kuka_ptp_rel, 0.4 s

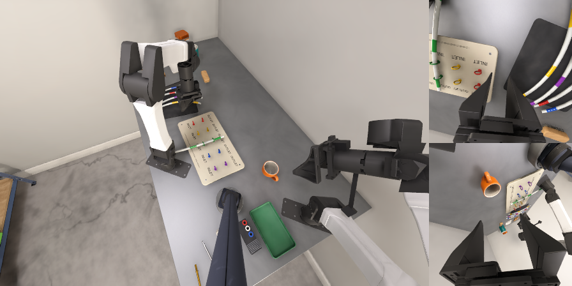R joints 16 -50 126 73 55 -18, 149 -184 179, 24 67 -71, -73 60 32, 75. L joints -4 12 100 77 88 -51, 316 344 88, -16 -4 -99, 72 68 -15, 33. Camera -98 23 628, 46 17 -87, 35 -94 0

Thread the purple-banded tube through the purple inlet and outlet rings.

L: PTP_REL {A1 -8.73, A2 15.07, A3 -19.56, A4 0.95, A5 6.23, A6 -6.37}
